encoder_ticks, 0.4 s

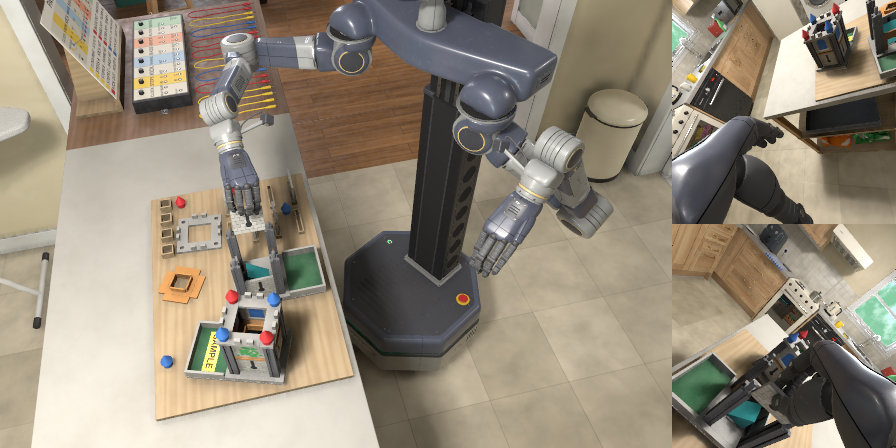R joints 45 86 -80 88 111 -52 -37, 539 -64 227, 17 24 -96, 30 91 28, 1, tips 15 37 124, 21 55 126, 4 53 124, -12 49 122, -28 50 109. L joints -77 -66 147 121 90 -113 5, 275 410 280, 0 0 -100, -100 0 0, 96, tips 15 12 123, 21 -106 124, 4 -106 125, -13 -107 122, -28 -104 102. Torso joints 545. Base. Camera 970 745 1219, -41 -49 -77, -74 67 -3
2559,3027,1141,3048,3310,1456,1621,1,15,37,124,21,55,126,4,53,124,-12,49,122,-28,50,109,1167,1293,3717,3426,3072,764,2105,96,15,12,123,21,-106,124,4,-106,125,-13,-107,122,-28,-104,102,545,0,0,2048

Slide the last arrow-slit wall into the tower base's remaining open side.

2433,3143,1098,2924,3337,1342,1689,0,15,50,120,20,46,122,4,51,124,-12,46,121,-28,50,109,1164,1281,3724,3421,3082,761,2112,96,15,12,123,21,-106,124,4,-106,125,-13,-107,122,-28,-104,102,539,0,0,2048
